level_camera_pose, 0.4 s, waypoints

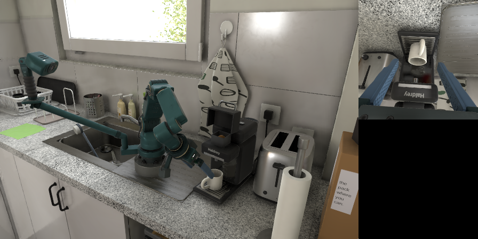R 68 436 683, 46 76 45, -71 0 71, 76. Camera 569, 0 36 93, 100 0 0
R517609421546576545429500571076

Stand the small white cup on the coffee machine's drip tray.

done
